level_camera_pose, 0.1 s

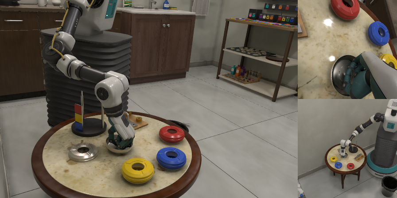R -83 519 793, -36 93 5, 92 36 -17, 0, tips 18 40 106, 19 52 107, 7 44 63, -10 43 56, -22 42 51. Base. Camera 1030, 2 38 93, 100 -6 0
R479630448464593505592536483000t500500500i500500500m500500500r500500500l500500500 B500500500

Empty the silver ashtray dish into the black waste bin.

R479632448462592505591538483000t502515491i503488491l501499501
